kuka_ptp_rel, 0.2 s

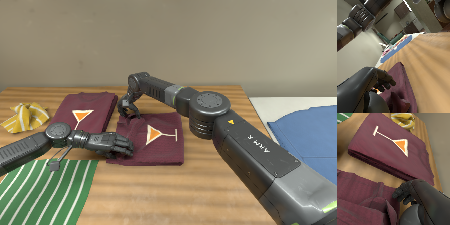R joints 82 -19 -96 29 102 -54 -30, 543 193 846, -4 -13 -99, 29 95 -13, 70, tips 15 4 125, 21 89 126, 4 89 126, -12 90 122, -28 92 108. L joints 37 70 -59 107 137 -51 -91, 335 191 845, 0 -47 -88, 0 88 -47, 70, tips 15 -4 124, 21 -89 126, 4 -89 126, -13 -90 122, -27 -88 110. Torso joints 284. Base. Head 0 46. Camera 96 4 1372, 66 0 -75, 0 -100 0

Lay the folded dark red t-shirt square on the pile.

R: PTP_REL {A1 -0.04, A2 0.75, A3 0.15, A4 1.24, A5 -0.07, A6 0.72, A7 0.32}
R: GRIP(70.3)
L: GRIP(69.5)
